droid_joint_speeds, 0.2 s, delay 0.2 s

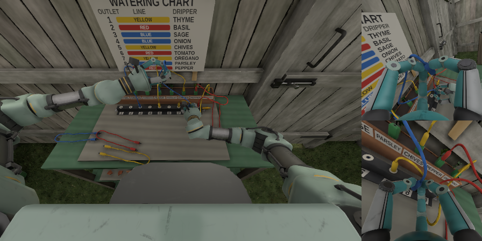R joints 50 23 -85 101 10 -91 -155, 616 -63 88, 94 1 -35, 2 -100 2, 5, tips 0 -21 145, 5 1 147, -5 2 146. L joints 80 53 -90 117 -66 -12 -105, 549 53 372, 51 -86 7, -85 -49 21, 7, tips 0 24 131, 5 1 132, -5 0 131. Torso joints 425. Base. Head 0 53. Camera 101 2 632, 60 0 -80, 0 -100 0

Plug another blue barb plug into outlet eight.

[0.07, -0.07, -0.01, -0.19, 0.01, 0.11, -0.03, 0.68, 0.000, 0.000, 0.000, 0.000, 0.000, 0.000, 0.000, 0.000, 0.000, 0.16, -0.32, -0.38, 0.22, 1.70, -1.49, -0.79, 0.86, 0.000, 0.000, 0.000, 0.000, 0.000, 0.000, 0.000, 0.000, 0.000, 0.000, 0.000, 0.000, 0.00, 0.00, 0.00]
